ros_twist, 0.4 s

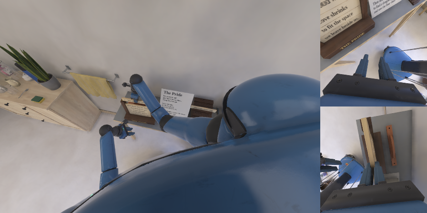R 606 -87 285, 12 15 -98, 79 -62 0, 11. L 441 40 151, 3 -53 -85, -100 -5 0, 32. Base. Camera 92 -31 963, 47 -24 -85, -46 -89 0

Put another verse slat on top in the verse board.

right_twist: {linear: {x: -0.002, y: -0.002, z: -0.046}, angular: {x: 0.00, y: 0.00, z: 0.00}}
right_gripper: {position: 0.000}
left_twist: {linear: {x: 0.000, y: 0.000, z: 0.000}, angular: {x: 0.00, y: 0.00, z: 0.00}}
left_gripper: {position: 0.032}
cmd_vel: {linear: {x: 0.000, y: 0.000}, angular: {z: 0.000}}
